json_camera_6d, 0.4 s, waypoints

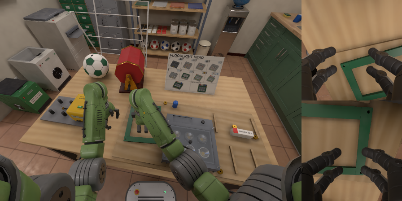R -42 147 704, 0 62 78, 0 78 -62, 34, tips 19 -25 147, 18 25 147, -18 24 147, -18 -24 147. L -234 119 719, 0 62 78, 42 -71 56, 54, tips 19 35 146, 18 -35 147, -18 -35 146, -18 36 146. Base. Head 0 52. Camera 785, 0 -62 -79
{"right": {"position": [-0.042, 0.147, 0.704], "rotation": [1.000, 0.004, -0.001, -0.004, 0.785, -0.620], "gripper": 0.034, "thumb": [0.019, -0.025, 0.147], "index": [0.018, 0.025, 0.147], "middle": [-0.018, 0.024, 0.147], "ring": [-0.018, -0.024, 0.147]}, "left": {"position": [-0.234, 0.119, 0.719], "rotation": [-0.908, -0.327, 0.262, 0.419, -0.712, 0.563], "gripper": 0.054, "thumb": [0.019, 0.035, 0.146], "index": [0.018, -0.035, 0.147], "middle": [-0.018, -0.035, 0.146], "ring": [-0.018, 0.036, 0.146]}, "base": [0.000, 0.000, 0.000], "head": [0.002, 0.901]}

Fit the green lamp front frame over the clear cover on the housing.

{"right": {"position": [-0.042, 0.147, 0.704], "rotation": [1.000, 0.005, 0.000, -0.004, 0.784, -0.620], "gripper": 0.034, "thumb": [0.019, -0.024, 0.147], "index": [0.018, 0.025, 0.147], "middle": [-0.018, 0.024, 0.147], "ring": [-0.018, -0.025, 0.147]}, "left": {"position": [-0.234, 0.119, 0.719], "rotation": [-0.908, -0.328, 0.261, 0.419, -0.711, 0.564], "gripper": 0.054, "thumb": [0.019, 0.035, 0.146], "index": [0.018, -0.035, 0.147], "middle": [-0.018, -0.035, 0.146], "ring": [-0.018, 0.036, 0.146]}, "base": [0.013, 0.042, 0.040], "head": [0.002, 0.901]}
